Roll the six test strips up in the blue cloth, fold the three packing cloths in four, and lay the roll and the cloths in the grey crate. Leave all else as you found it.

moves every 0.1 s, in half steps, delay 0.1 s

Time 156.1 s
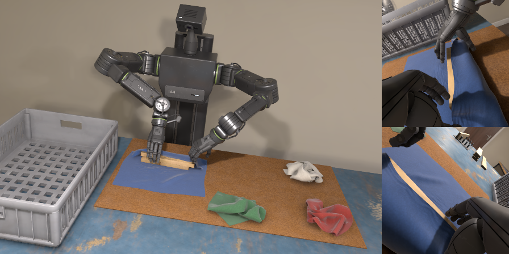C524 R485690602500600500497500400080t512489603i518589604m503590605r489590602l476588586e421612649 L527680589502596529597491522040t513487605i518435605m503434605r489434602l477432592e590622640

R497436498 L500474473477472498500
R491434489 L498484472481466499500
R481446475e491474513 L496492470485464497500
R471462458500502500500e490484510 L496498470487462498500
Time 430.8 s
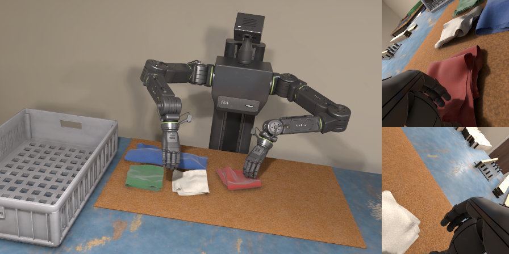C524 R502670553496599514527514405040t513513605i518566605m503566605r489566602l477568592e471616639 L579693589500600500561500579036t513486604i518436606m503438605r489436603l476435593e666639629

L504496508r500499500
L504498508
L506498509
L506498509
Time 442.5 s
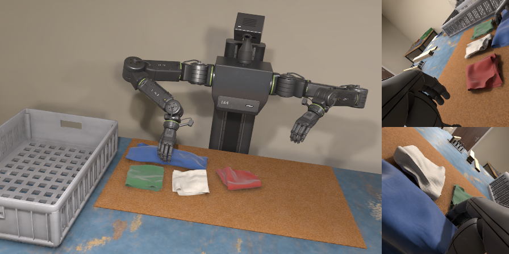C524 R496693603499600493489493401059t514496604i518569605m503568606r489567602l477566591e444626675 L620654598487599488569517570040t513487604i518434605m503435605r489434602l477432592e695628669

hold
Rr501496499
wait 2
Rm500490498r500496500
Rt500533499i500483498
R502494501t500537498i500482497m500489498
R502484501t500537497
R500474500i500481497m501488497r500495499
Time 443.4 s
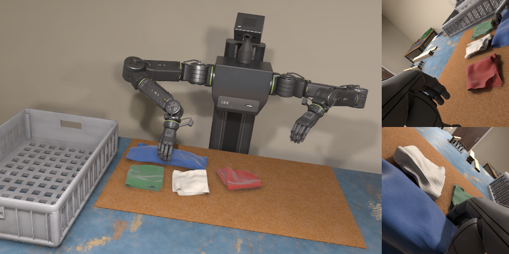C524 R496693603499600493489493401059t515498605i517569605m503569606r489567602l477566591e444626675 L620654598487599488569517570040t513487604i518434605m503435605r489434602l477432592e695628669

R499466502
R500464503
R500464503l500497500
R502464501
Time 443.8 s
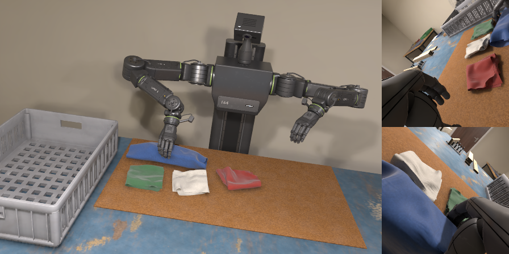C524 R496688603499600493489493401058t515498605i517570605m503569606r489567602l477566591e443625677 L620654598487599488569517570040t513487604i518434605m503435605r489434602l477432592e695628669

R500464503
R500464503
R500464503502500501500l500497500
R502466501
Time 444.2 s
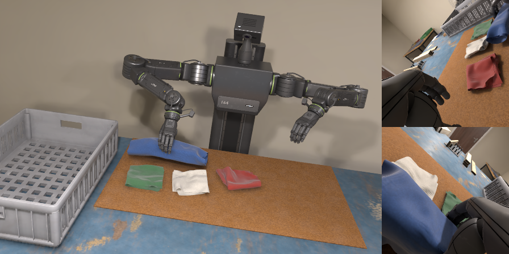C524 R496682603499600493489493401058t516498605i517570606m503569606r489567602l477565591e443624678 L620654598487599488569517570040t513487604i518434605m503435605r489434602l477432592e695628669

R500472500t499536497
R500482500
hold
R500494503
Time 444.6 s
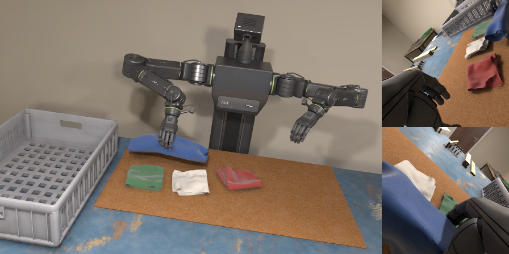C524 R496678602499600494489494401058t516498605i517569606m503568606r489568602l477565591e443623679 L620654598487599488569517570040t513487604i518434605m503435605r489434602l477432592e695628669

hold
R500496503497500500500
Rr501496500
hold
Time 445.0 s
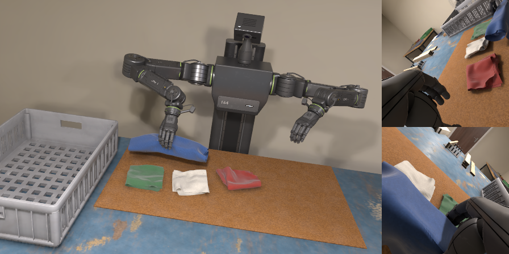C524 R496678602499600494489494401058t516498605i517569606m503568606r489568602l477565591e443623679 L620654598488599488569517570040t513487604i518434605m503435605r489434602l477432592e695628669

hold
hold
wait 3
R500486500
R498470499
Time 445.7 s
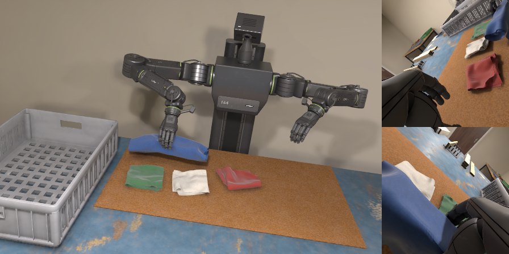C524 R496678602499600493489493401058t516498605i517569606m503568606r490568602l477564591e443623679 L620654598488599488569517570040t513487604i518434605m503435605r489434602l477432592e695628669

R496450495
R493434495497502500500
R493424493
R493420493
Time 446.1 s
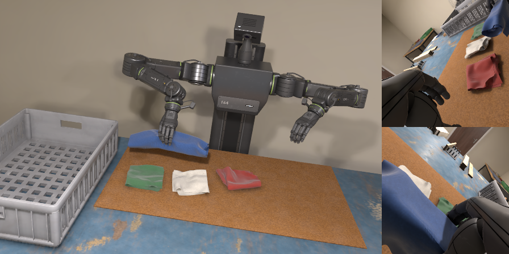C524 R496671602499600493489493401058t516498605i517569606m503568606r490568602l477564591e443621680 L620654598488599488569517570040t513487604i518434605m503435605r489434602l477432592e695628669

R493418490e506470499
R491418489497502500500
R488420486
R484422481497504500500
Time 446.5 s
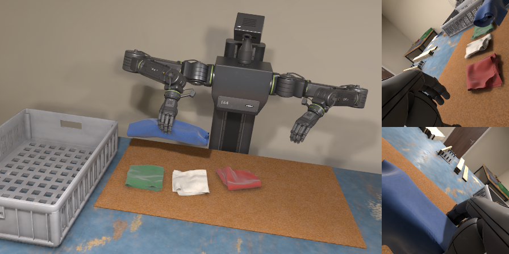C524 R494658600499600492488492401058t516498605i517569606m503568606r490568602l477564591e443617680 L620654598488599488569517570040t513487604i518434605m503435605r489434602l477432592e695628669

R477428474
R470434466497506500500
R463444459497508500500
R457452453497508500500
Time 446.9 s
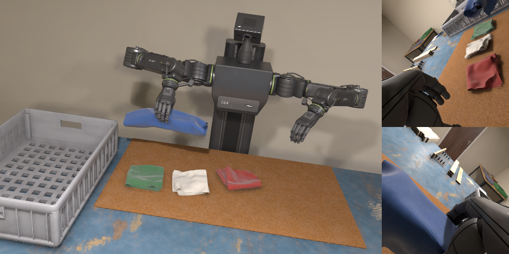C524 R491645595499600492486492401058t516498605i517569606m503568606r490568602l477564591e444613679 L620654598488599488569517570040t513487604i518434605m503435605r489434602l477432592e695628669

R455462449497508500500
R452470446497510500500
R450476445496510502500
R449480444496510502500e515482472
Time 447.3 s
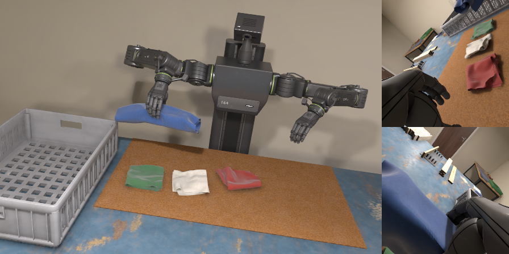C524 R483638586499600491481491402058t516498605i517569606m503568606r490568602l477564591e446611675 L620654598488599488569517570040t513487604i518434605m503435605r489434602l477432592e695628669

R449482444496510502500
R449482444497510500500
R450482445497510500500
R453482449499510502500
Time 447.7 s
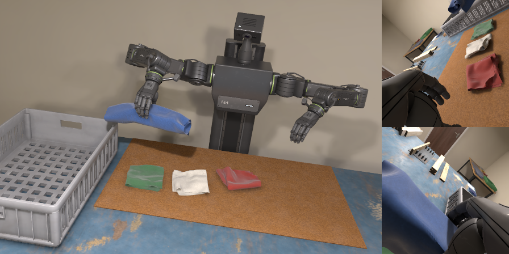C524 R474636576498600491475491404058t516498605i517569606m503568606r490568602l477564591e449608671 L620654598488599488569517570040t513487604i518434605m503435605r489434602l477432592e695627669

R461484455496510502500
R468486462
R475488473496506502500
R481490482
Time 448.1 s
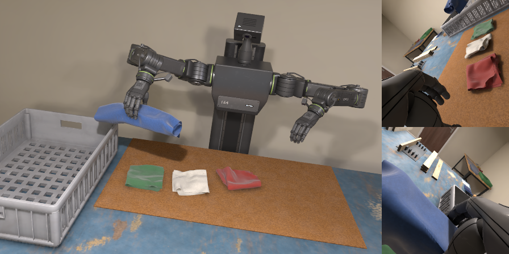C524 R467633568497600490470490405058t516498605i517569606m503568606r490568602l477564591e452607665 L620654598488599488569517570040t513487604i518434605m503435605r489434602l477432592e695627669

R490494490
R495496497
hold
hold
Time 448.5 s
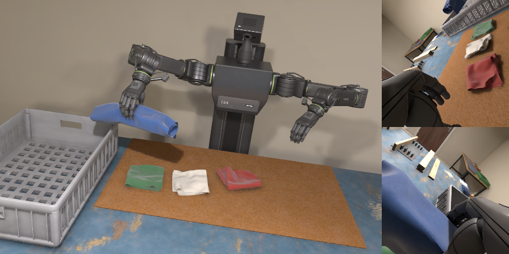C524 R464633565497599490469490406058t516498605i517569606m503568606r490568602l477564591e453607663 L620654598488599488569517570040t513487604i518434605m503435605r489434602l477432592e695627669

hold
hold
hold
R502496504
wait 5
B500499500
B499497501
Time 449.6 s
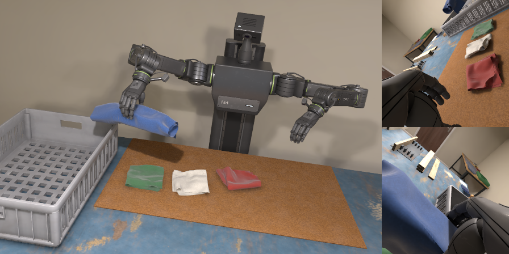C524 R464633565496599490469489406058t516498605i517569606m503568606r490568602l477564591e453607663 L620654598488599488569517570040t513487604i518434605m503435605r489434602l477432592e695627669

B499496502
B499495503
R500496503 B499494503
B498492503
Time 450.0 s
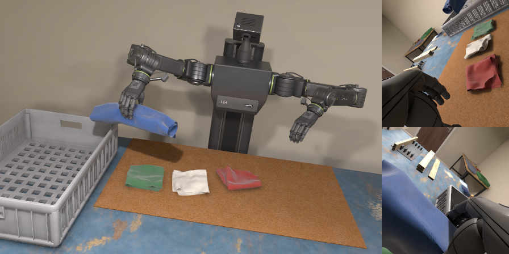C524 R463633565496599490469489405058t516498605i517569606m503568606r490568602l477564591e452607663 L619654598488599488569517571040t513487604i518434605m503435605r489434602l477432592e694627670

B498491504
B498490504
B498490504
B497490504
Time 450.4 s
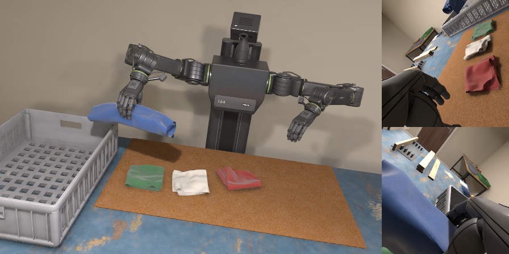C524 R462632565497599490470489405058t516498605i517569606m503568606r490568602l477564591e449607663 L617654600488599488568517571040t513487604i518434605m503435605r489434602l477432592e691627673

B497489505
B498489505
B498489505
B498490505
